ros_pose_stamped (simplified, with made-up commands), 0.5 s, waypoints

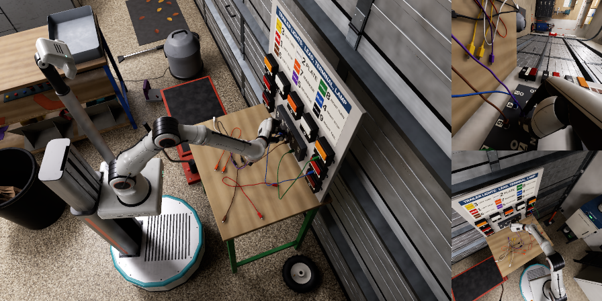R 818 243 179, 83 24 -50, -28 96 -1, 0, tips 22 52 176, 23 81 179, 9 63 92, -14 60 81, -31 58 74. Base. Camera 557 -707 1564, -2 53 -85, 100 -5 -5
pose: {position: {x: 0.8177, y: 0.2429, z: 0.1793}, orientation: {x: -0.122, y: 0.857, z: 0.068, w: 0.497}}
gripper: {position: 0.0000}
thumb: {thumb_x: 0.0220, thumb_y: 0.0518, thumb_z: 0.1762}
index: {index_x: 0.0230, index_y: 0.0807, index_z: 0.1785}
middle: {middle_x: 0.0094, middle_y: 0.0629, middle_z: 0.0919}
ring: {ring_x: -0.0141, ring_y: 0.0596, ring_z: 0.0812}
little: {little_x: -0.0307, little_y: 0.0581, little_z: 0.0737}
base: {forward: 0.0000, left: 0.0000, turn_left: 0.000}

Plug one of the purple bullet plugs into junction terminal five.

pose: {position: {x: 0.8230, y: 0.2444, z: 0.1789}, orientation: {x: -0.122, y: 0.857, z: 0.068, w: 0.496}}
thumb: {thumb_x: 0.0242, thumb_y: 0.0700, thumb_z: 0.1701}
index: {index_x: 0.0256, index_y: 0.0614, index_z: 0.1714}
middle: {middle_x: 0.0094, middle_y: 0.0640, middle_z: 0.0892}
ring: {ring_x: -0.0151, ring_y: 0.0617, ring_z: 0.0787}
little: {little_x: -0.0304, little_y: 0.0586, little_z: 0.0726}
base: {forward: -0.0001, left: 0.0000, turn_left: 0.000}
